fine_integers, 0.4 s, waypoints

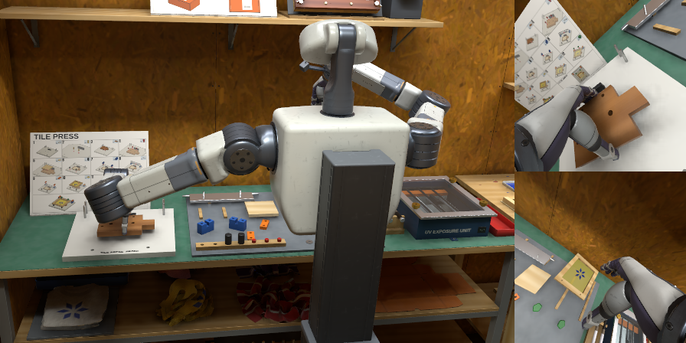R 613 -125 405, 0 0 -100, 100 0 0, 96, tips 15 -12 123, 21 106 124, 4 106 125, -13 107 122, -28 104 102. L 529 532 52, -1 2 -100, -100 1 1, 96, tips 15 15 122, 21 -111 121, 5 -110 123, -12 -110 120, -28 -104 102. Base. Camera -1131 400 869, 92 -17 -36, -17 -99 4
61258,-12471,40541,-22214,-22214,4,9600,1495,-1202,12307,2111,10563,12425,395,10632,12533,-1255,10666,12163,-2815,10435,10223,52888,53151,5248,-22116,22247,314,9600,1501,1489,12160,2123,-11060,12146,468,-11043,12276,-1240,-10999,12001,-2831,-10382,10227,0,0,0

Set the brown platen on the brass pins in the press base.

61246,-12484,40571,-22213,-22211,-3,9600,1492,-1200,12307,2112,10562,12425,393,10631,12533,-1256,10666,12164,-2816,10434,10224,52853,53165,4282,-22106,22252,338,9513,1139,-95,12382,2103,-9229,12624,512,-10197,12439,-1141,-10326,12200,-2833,-10445,10218,1,-7,1
